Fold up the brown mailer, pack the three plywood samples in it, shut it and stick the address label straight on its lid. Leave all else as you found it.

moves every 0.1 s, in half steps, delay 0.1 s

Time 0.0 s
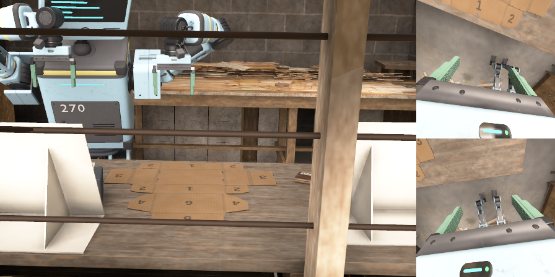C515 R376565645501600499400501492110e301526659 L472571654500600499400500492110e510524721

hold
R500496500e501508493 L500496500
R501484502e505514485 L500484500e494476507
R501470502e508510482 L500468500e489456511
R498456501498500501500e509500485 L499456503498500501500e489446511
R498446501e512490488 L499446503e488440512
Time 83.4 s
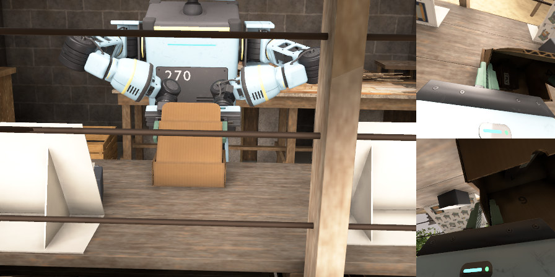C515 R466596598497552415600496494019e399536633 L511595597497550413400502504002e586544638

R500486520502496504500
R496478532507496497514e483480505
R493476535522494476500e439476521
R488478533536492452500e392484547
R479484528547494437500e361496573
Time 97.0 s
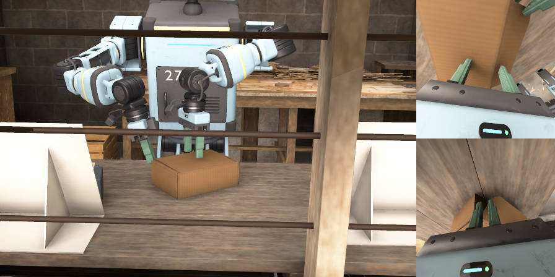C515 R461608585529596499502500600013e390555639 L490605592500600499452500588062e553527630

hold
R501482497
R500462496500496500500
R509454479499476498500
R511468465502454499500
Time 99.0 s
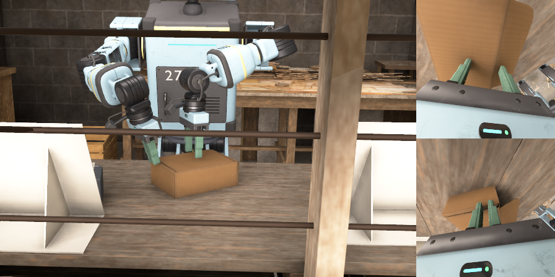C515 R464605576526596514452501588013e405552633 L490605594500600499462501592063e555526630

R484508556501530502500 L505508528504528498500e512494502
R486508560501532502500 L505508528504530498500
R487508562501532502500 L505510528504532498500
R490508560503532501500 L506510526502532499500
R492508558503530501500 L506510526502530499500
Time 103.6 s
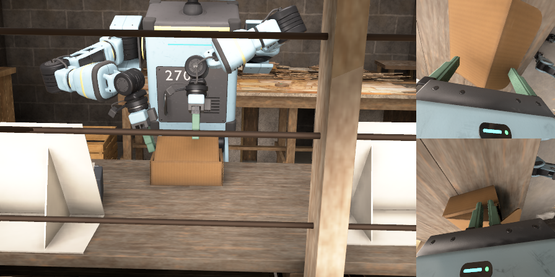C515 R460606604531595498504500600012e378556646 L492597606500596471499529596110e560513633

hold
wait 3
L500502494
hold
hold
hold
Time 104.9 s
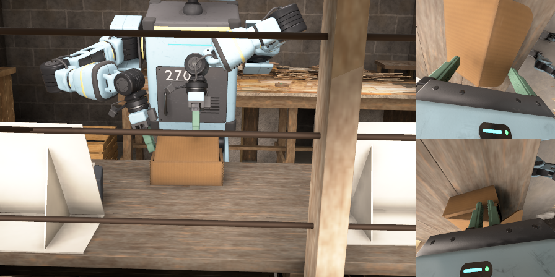C515 R460606604531595498504500600012e378556646 L492597613500596471499529596110e561511633

L499518503
L499514492e495502498
L500506485
R497528503 L499500477
L500498468
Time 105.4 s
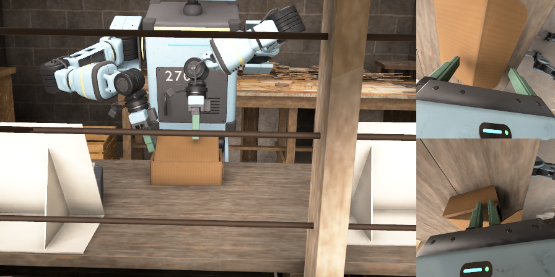C515 R460606605531595499504500600012e378557646 L492599613500596471499529596110e560513633

L502500462
L501498461
L501500471
hold
L500502494498500501500
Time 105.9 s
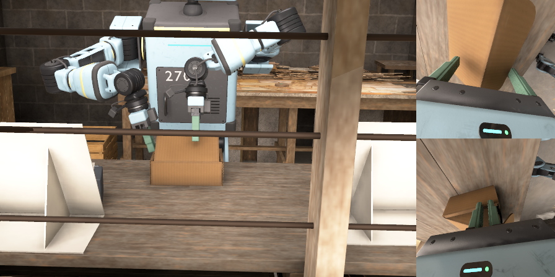C515 R460606605531595498504500600012e378557646 L492599605500596472499528596110e560514632

hold
hold
L498500486
L497498477
L496496476498500501500
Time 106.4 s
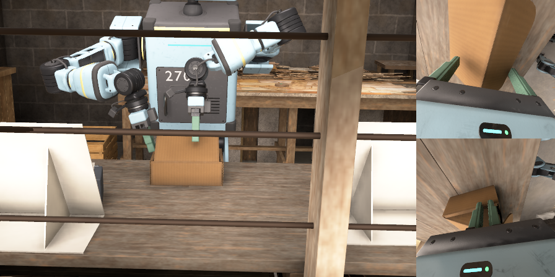C515 R460606605531595498504500600012e378557646 L492599604500596471499529596110e560515632

L498496475496500500490
L499498477494500500500
L498498479491500499479e492492501
L499500481491500499500e494490502
L498500484492500501500
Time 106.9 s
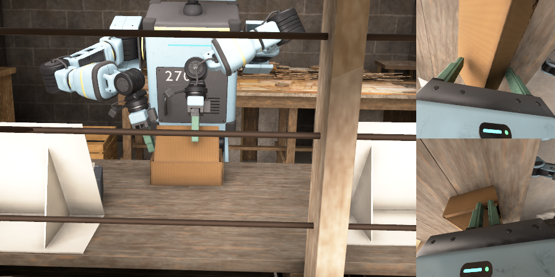C515 R460606604531595498504500600012e378556646 L491597599501594467500533594089e559514632

hold
L500502494
hold
L500502496500500500489
hold
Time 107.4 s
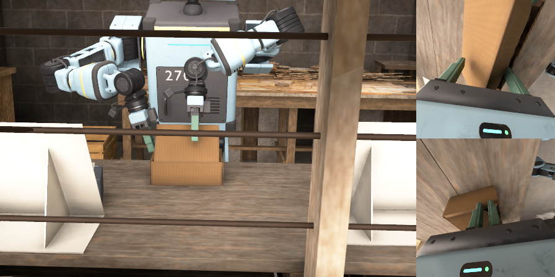C515 R460606604531595498504500600012e378556646 L491597598500594465500535594087e559514632

hold
hold
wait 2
L502504499496500500500
L501506502489500500490
L501506502489500500500
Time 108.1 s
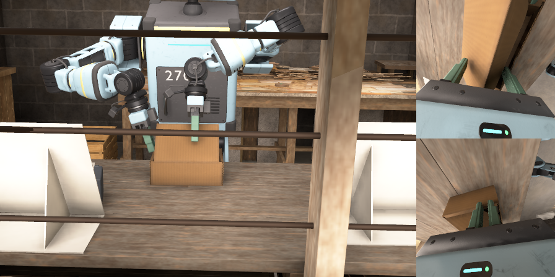C515 R460606604531595498504500600012e378556646 L492598598500593463500537593077e559513632

L500508504491500499491
L499508509494500500500
L499510513496500500493
L500508515
L499506513497502499496
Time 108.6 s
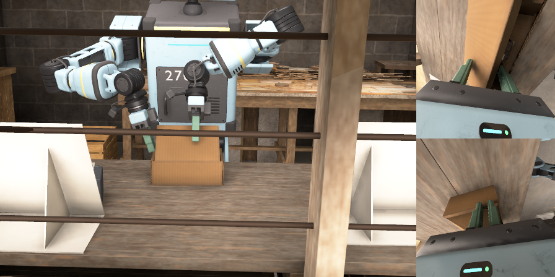C515 R460606604531595499503500600012e378556646 L492599600500589454499546589058e558513632

L498506512496502500500
L498506512496500500500
hold
hold
L497502499500502500500
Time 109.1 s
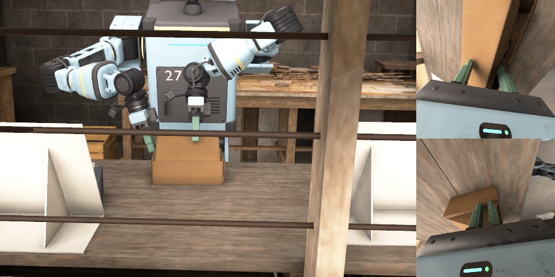C515 R460606604531595499503500600012e378556646 L492600602500587451499549587054e558513632

L497502499500502500496
hold
L499502498
L499502498
hold
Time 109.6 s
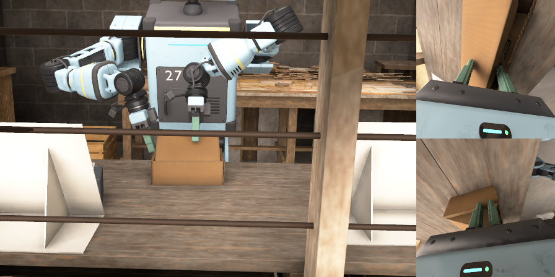C515 R460606604531595499503500600012e378556646 L492600602500587451500549587051e558513632

hold
hold
hold
R499502498500500500500
hold
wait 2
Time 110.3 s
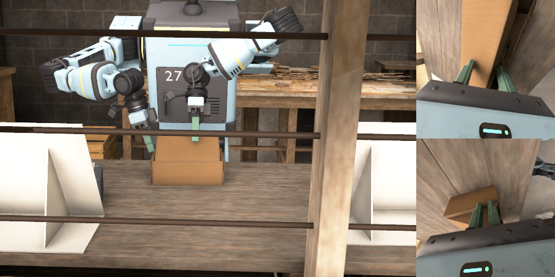C515 R460605604531595499503500600012e378556646 L492600602500587451500549587051e558513632

hold
L500502500500500500503
L501504502
L501504502500500500497
hold
L500504500500500500497
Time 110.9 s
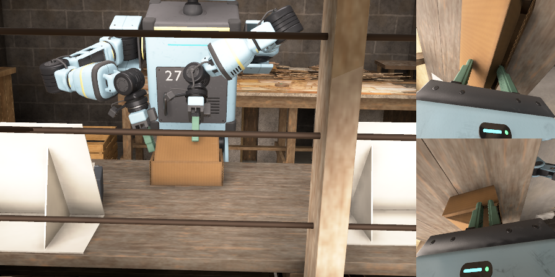C515 R460605604531595499503501600012e378556646 L492600602500587451500549587052e558513632

hold
hold
R500512500 L505504507508500499500
R500520500 L508508514517500499506
R500522500 L506510515526498500500
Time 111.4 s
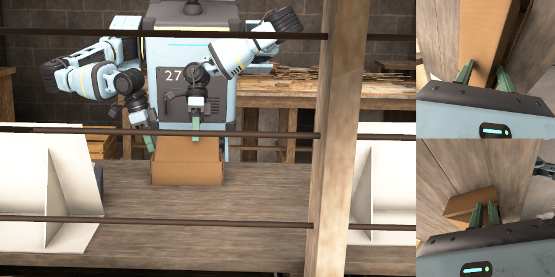C515 R460605604532595498503501600012e378557646 L492600604500590455500545590058e559513632

L504508509532498500504
L500510506537500500500
R498522501 L499514507537500500500
L498518505535500501500
L499518503533500501500e498528494
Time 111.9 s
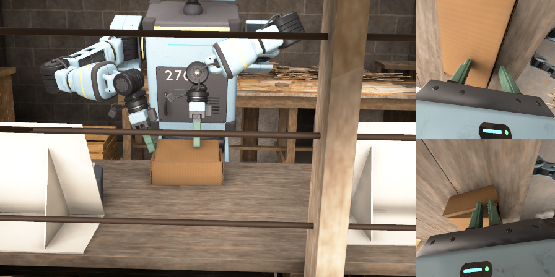C515 R460606604532595498503501600012e378557646 L493603607500599486499514599062e561519631

L498518501524500501500
L500518500515500500500
L500518500
L499514498
L499510498502500499500
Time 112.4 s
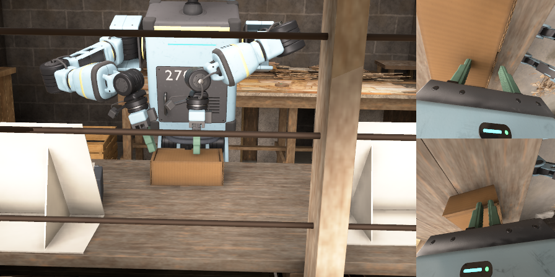C515 R460606604532595498503501600012e378557646 L492606607500600499499501600062e560523631

hold
hold
R498500501 L499490498
R494480496499500503525 L507470495501500502460
R469468478486498502500 L533460471498500510460
